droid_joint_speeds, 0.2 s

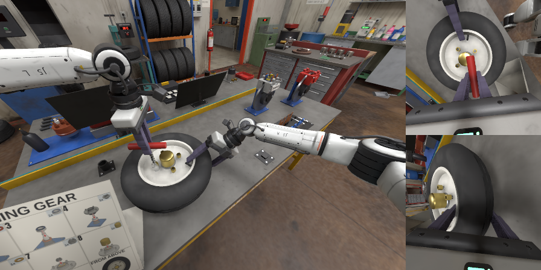R joints 73 29 -92 77 -61 51 24, 497 18 877, -9 69 -71, 9 -71 -70, 94. L joints 111 41 -104 102 -75 87 -27, 454 182 1029, 0 0 -100, -100 -7 0, 21. Torso joints 392. Base. Head 0 43. Camera 153 0 1366, 73 0 -68, 0 -100 0

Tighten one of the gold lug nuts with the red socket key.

[0.00, 0.00, 0.00, 0.00, 0.00, 0.00, 0.00, 0.34, -0.06, 0.00, 0.07, 0.00, -0.04, 0.04, -0.68, 1.00, 0.000, 0.000, 0.000, 0.00, 0.00, 0.00]
